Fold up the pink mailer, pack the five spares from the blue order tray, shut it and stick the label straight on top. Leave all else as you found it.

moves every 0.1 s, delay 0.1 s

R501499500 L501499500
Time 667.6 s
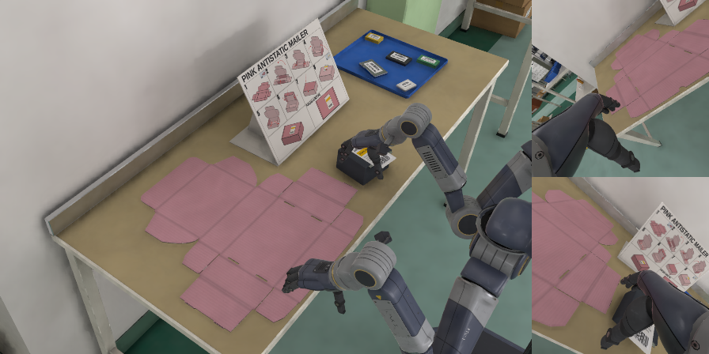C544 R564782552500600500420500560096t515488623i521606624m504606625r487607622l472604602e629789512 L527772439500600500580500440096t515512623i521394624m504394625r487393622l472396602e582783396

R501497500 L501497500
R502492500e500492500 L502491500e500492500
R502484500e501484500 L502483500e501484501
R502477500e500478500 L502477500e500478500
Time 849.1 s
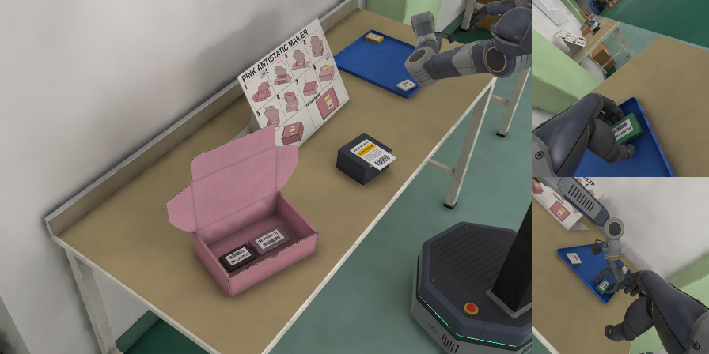C544 R687769710481598508410479538072t515503624i521590625m504590625r488591622l472591608e778767665 L650808725501600502442503418045t515491624i521431625m504431625r488431622l472424610e617752628

Li500504500m500505500r500506499l500504500
Li500505500m500505500r500506500l500504500
Li500505500m500505500l500505500
Li500505500m500505500r500505500l500505500
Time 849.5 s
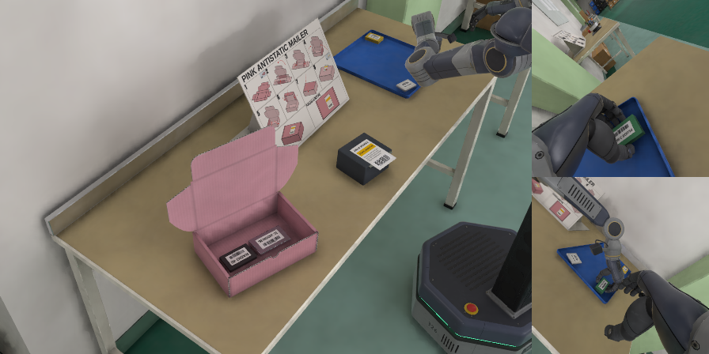C544 R687769710481598508410479537072t515503624i521590625m504590625r488591622l472591608e778767665 L650808725501600502442503418039t515491624i521436625m504437625r488439622l472430610e617752628

Li499500500m500505500r500506500l500506500
Lt500493500i500501499m500501499r500503500l500509500
Lt501485499i500504498m500501498
Lt501478498i500508498m500503498r500502499
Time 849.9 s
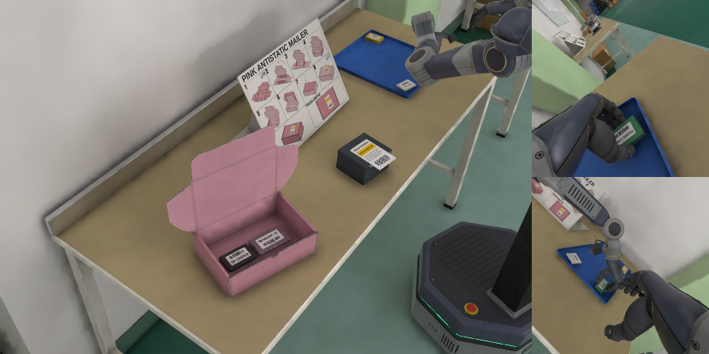C544 R687769710481598508410479538072t515503624i521590625m504590625r488591622l472591608e778767665 L650808725501600503442503419038t515491624i521438625m504440625r487442622l472439610e617752628

Lt501477498i500509498r500504498
Lt501477497i500510497m500505498l501502500
Lm500506498
Li499510497
Lt500477497
hold
Rt500496500i500504500m500504500r500504500l500504498 L500498498
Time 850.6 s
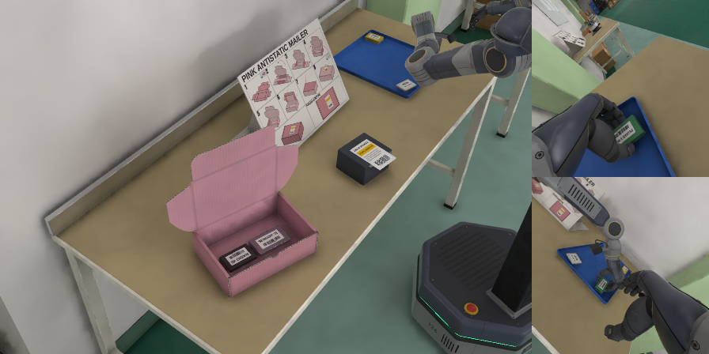C544 R687769710481598508410479537072t515503624i521590625m504590625r488591622l472591608e778767665 L650808725501600502442503419035t515489624i521438625m503440625r487442622l473443610e617752628

L500479498e491492500
L498458496e483486499
L489452483501496499500
L480459468502492499500
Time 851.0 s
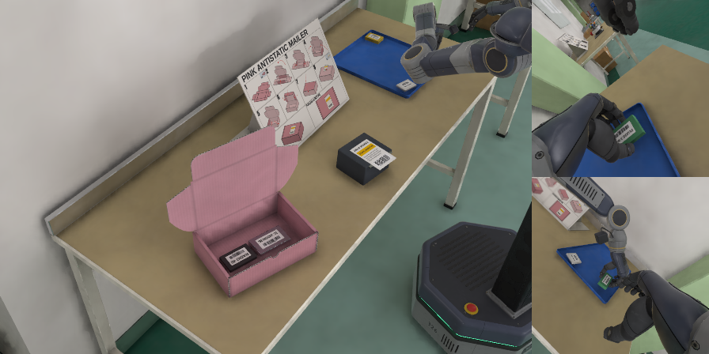C544 R687770710481598508410479538079t515500624i521594625m504594625r488594622l473592608e778767666 L648794722502600503444504417035t515489625i521438625m503440625r487442622l473443610e610749625

L471470455503490499500
R495500497500498499500 L466478448503488498500
R474505491500488498500 L464482445503487498500e482519440
R451510484501478496500 L464483445503487498500e489518440
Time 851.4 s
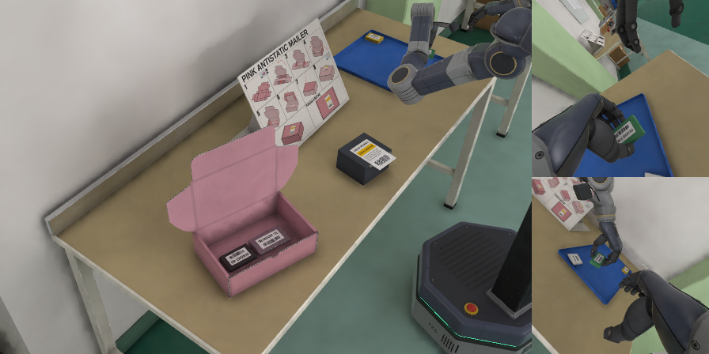C544 R683770708482598507407480530079t515499624i521594625m504594625r488595622l473592608e776765670 L635783701503599510459510409035t515489625i521438625m503440625r487442622l473443610e600756602

R439513480501473495500 L464484446503487498500e498518441
R437513479501472495500 L464484446503486498500t499478497i500511497e505518442
R438512479501472495500 L465483445503487499500e511516444
R439511478501472495500 L465483444503487499500e517514447
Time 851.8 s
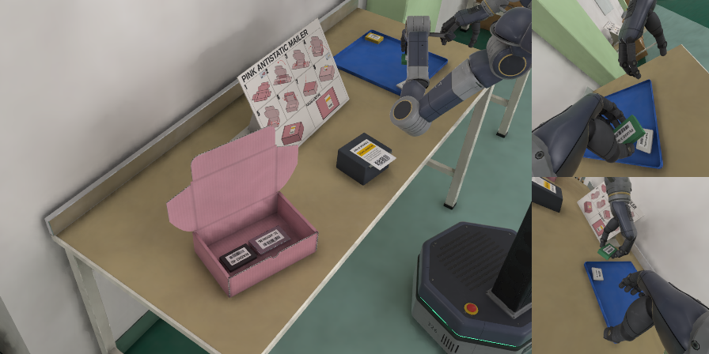C544 R656776699489599501401489490079t515499624i521594625m504594625r488595622l473592608e759756690 L620776678502599517479517404035t515489625i521438626m503440625r487442622l473443610e602764576

R439511478500472496500 L465483445503487499500
R439514479500472496500 L468484449503488499500
R445521482501475496500 L480490468501492499500
R454529485501479497500
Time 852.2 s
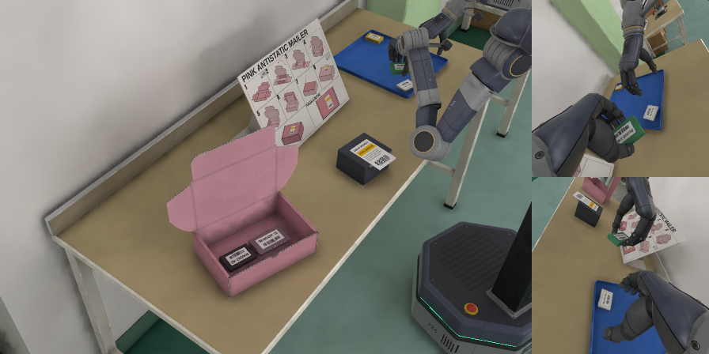C544 R631783689497600499413497451079t515499624i521594625m504594625r488595622l473592608e729747698 L608769658501598522496522402035t515489625i521438626m503440625r487442622l473443610e613769559

R473538491500487499500e464500491 L500500499
R490540496500495501500e486508491
R500526499e497510493
R502509500e499504497
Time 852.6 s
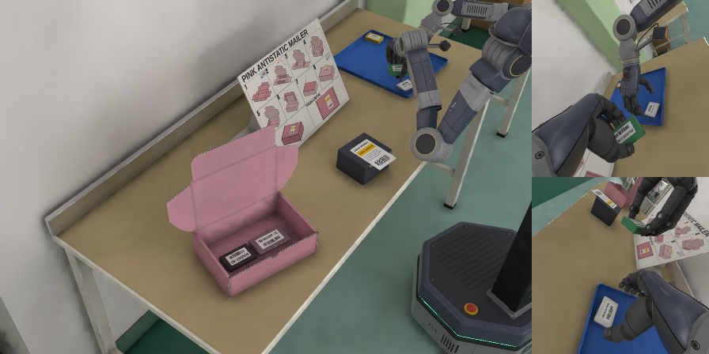C544 R623798687498600499420498441079t515499624i521594625m504594625r488595622l473592608e720749694 L607770658501598521496521402035t515489625i521438626m503440625r487442622l473443610e612769559

Re499500500 Lt498478497m501505499
R501500500500500500500
hold
hold
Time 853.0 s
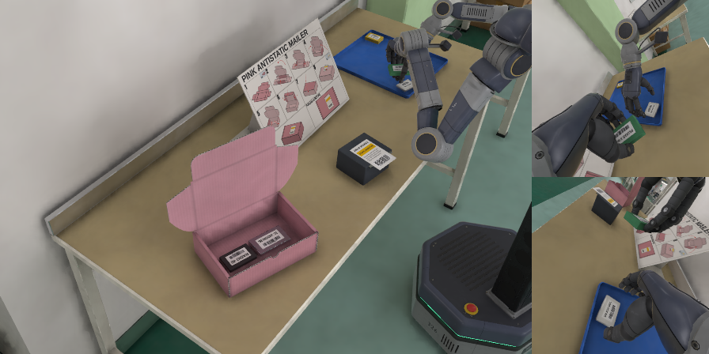C544 R623798687498600499420498441079t515499624i521594625m504594625r488595622l473592608e720749694 L607770658501598521496521402035t514489625i521438626m504440626r487441622l473443610e612769559

hold
hold
L502499500
hold
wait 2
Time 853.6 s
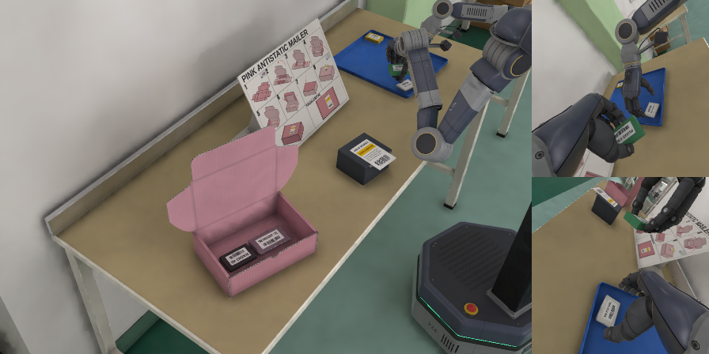C544 R623798687498600499420498441079t515499624i521594625m504594625r488595622l473592608e720749694 L607769658501598521496521402035t514489625i521438626m504440626r487441622l473443610e612769559

R500508502t500503500i500499500m500499500r500497500l499502500
R498516504500501500500t500509501i500496501m500498500
R498518503t500504500i500498500m500499500
R499516502t500509500i500495500m500497500
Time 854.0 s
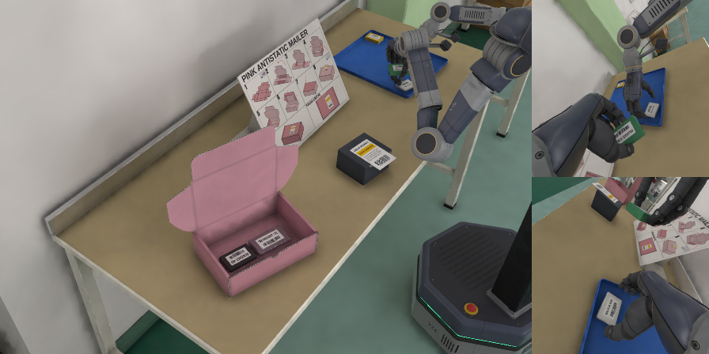C544 R622805688498600498419498441071t515505625i521591626m504593625r488592622l472593608e718750693 L607769658501598521496521402035t514489625i521438626m504440626r487441622l473443610e612769559

R500513501t500497500i500500499m500499500
R501510499t500496500i500501500
R501506499
hold
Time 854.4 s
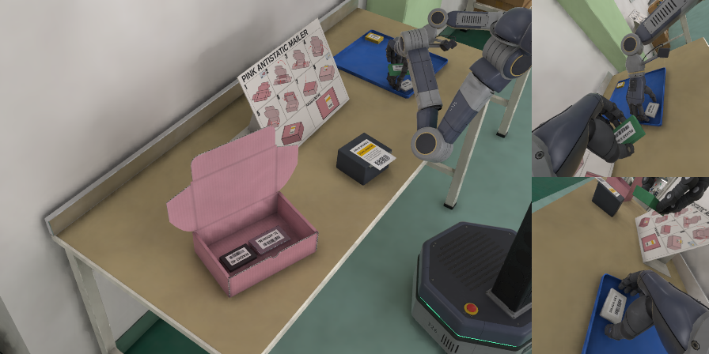C544 R622808688498600498419498441073t515504625i521592626m504591625r488592622l472593608e717752691 L607769658501598521496521402035t514489625i521438626m504440626r487441622l473443610e612769559

Rt500498500
hold
Rt500503500i500497500m500496500r500496500l500492502
Rt500504500i500496500m500495500l500490502
Ri500496500m500495500r500495500
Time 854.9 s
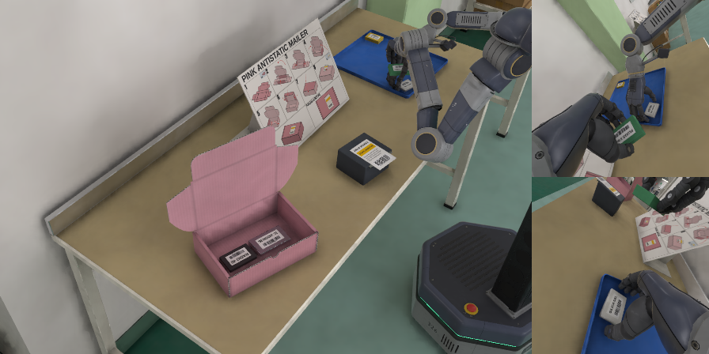C544 R622808688499600499419498441070t515504624i521589626m504588625r488589622l472586609e717752691 L607769658501598521496521402035t514489625i521438626m504440626r487441622l473443610e612769559

Rt500505500i500496500m500495500r500495500l500495500
Ri500496500m500495500r500495500l500496500
Rt500505500i500496500m500495500r500495500l500496500 Lt500478497i499511496m500505498r502505498
Rt500506500i500496500m500495500r500495500l500496500
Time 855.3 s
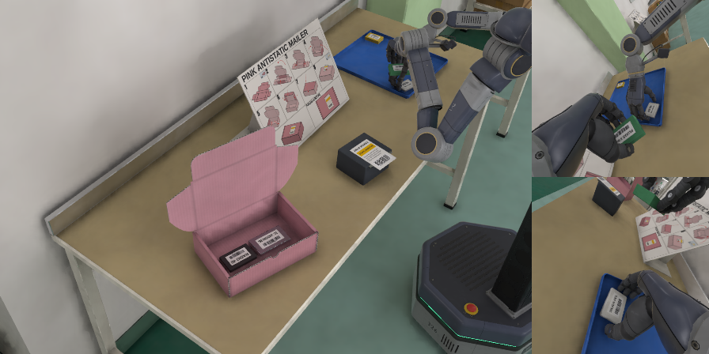C544 R622808689499600499419498441063t515505624i521584626m504582625r488583622l472580609e717752691 L608769658501598521496521402035t515489625i521438626m504440626r487441622l473443610e612769559

Ri500496500m500495500r500495500l500496500
Rt500506500i500495500m500495500r500495500l500496500 Lr500503499
Rt500502500i500495500m500499500r500495500l500496500
Ri500495500r500495500l500496500
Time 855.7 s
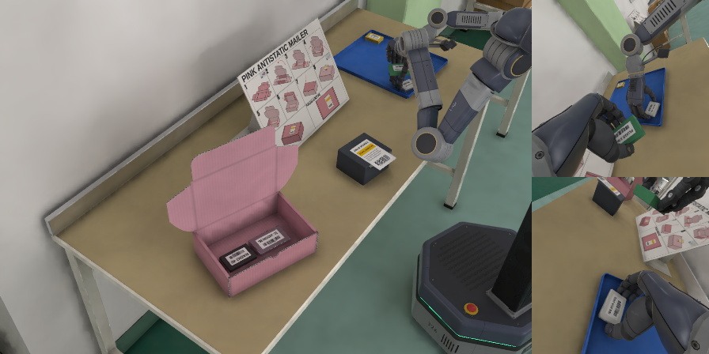C544 R622808689499600499419498441058t515506624i521579626m504578626r488577622l472576609e717752691 L608769658501598521496521402035t515489625i521439626m504440626r488441622l473443610e612769559

Ri500499500m500499500l501500500
Rt500510500i500498499m500497499
Rt500518500i500494499m500496499l500501500
Rt501522499i499492499m500495499
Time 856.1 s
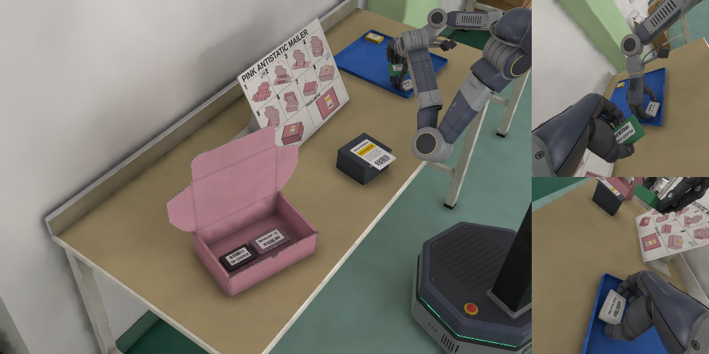C544 R622808689499600499419498441056t515507624i521577625m504578625r488573622l473574609e717752691 L608769658501598521496521402035t515489625i521439626m504440626r488441622l473443610e612769559

hold
Ri500491499m500494499r500499500
Rt501520498i500490499m500493499r500498500l500499500
hold
R502498499
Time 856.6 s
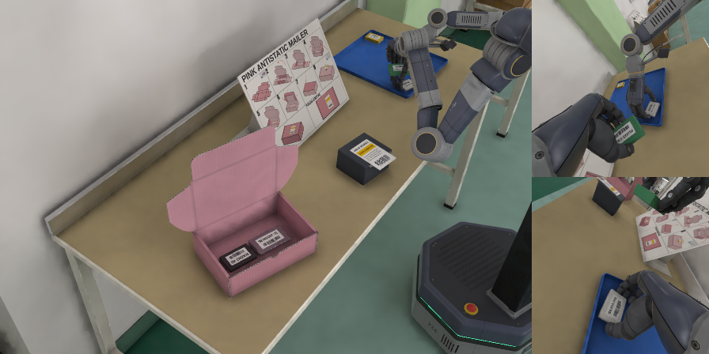C544 R622808689499600499419498441055t515508624i521578626m504578626r488571622l472574609e717752691 L607769658501598521496521402035t515489625i521439626m504440626r488441622l473443610e612769559

R502478499500501501500
R505455501500502501500
R521450506500509502500e530492515
R540458510499517503500e552502511
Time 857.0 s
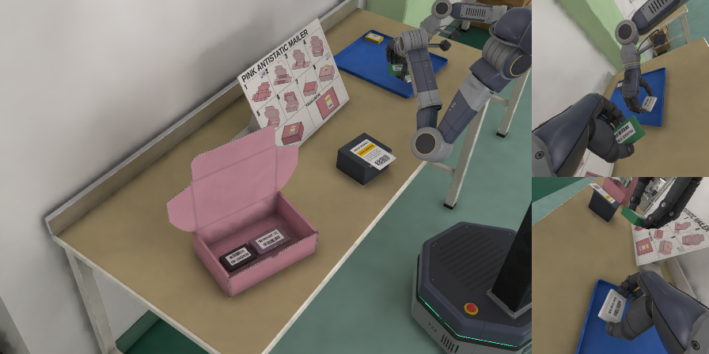C544 R625793690497600499416497446055t516508624i521578626m504578626r488571622l472573609e724749696 L607770658501598521496521402035t515489625i521439626m504440626r488441622l473443610e612769559

R555468514499523505500e566513500
R563475517499526505500e571519488
R566479517499528505500e568521476
R565480517499528505500e562520467
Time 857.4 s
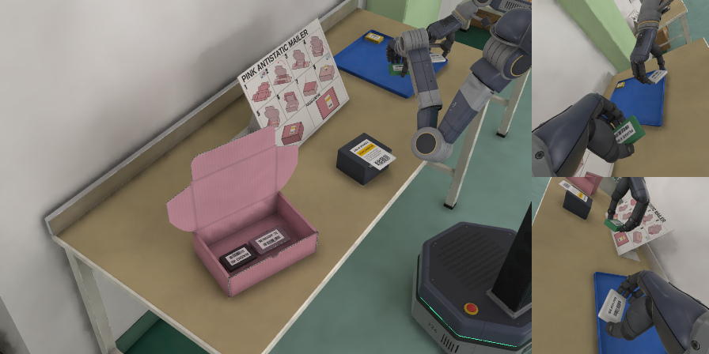C544 R654780699488599501402488487055t516508624i521578626m504578626r488571622l472573609e754756691 L608769658501598521496521402035t515489625i521439626m504440626r488441622l473443610e612769559

R565480517499528505500e554519460 Lt501478497r501504498
R565480517499528504500e545517456
R565479517499528504500e536515454
R560481516499526504500e527513456 Lr500503499
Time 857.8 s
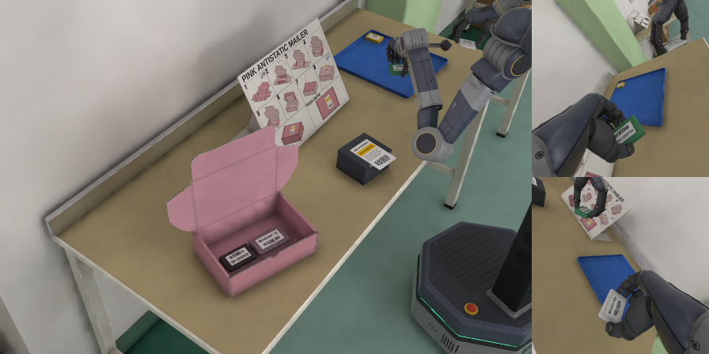C544 R678772706482598506405481524055t516508624i521578626m504578626r488571622l472573609e775765672 L608769658501598521496521402035t515489625i521439626m504440626r488441622l473443610e612769559

R538489510499516502500
R513497503499506500500
hold
hold
